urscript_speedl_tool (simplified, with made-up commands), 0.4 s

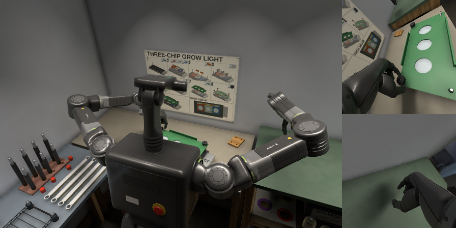R 536 744 920, 0 100 0, 100 0 9, 20, tips 15 22 124, 15 72 126, 6 43 74, -10 40 66, -21 39 60. L -119 797 1097, 0 100 0, -100 0 -8, 19, tips 14 -23 125, 15 -70 126, 6 -44 73, -10 -41 62, -21 -38 57. Base. Camera 896, -4 54 84, 100 7 0

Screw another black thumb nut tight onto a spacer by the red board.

right: speedl(in_tool([0.000, 0.000, 0.000, 0.00, 0.00, 0.00]), a=5)
right: rq_move(202)
right: set_thumb([0.000, 0.000, 0.000])
right: set_index([0.000, 0.000, 0.000])
right: set_middle([0.000, 0.000, 0.000])
right: set_ring([0.000, 0.000, 0.000])
right: set_little([0.000, 0.000, 0.000])
left: speedl(in_tool([0.001, 0.000, 0.001, -0.01, 0.00, -1.25]), a=5)
left: rq_move(206)
left: set_thumb([0.000, 0.000, 0.000])
left: set_index([0.000, 0.000, 0.000])
left: set_middle([0.001, 0.001, 0.003])
left: set_ring([0.000, 0.000, 0.006])
left: set_little([-0.001, 0.000, 0.003])
set_base([0.000, 0.000, 0.000])
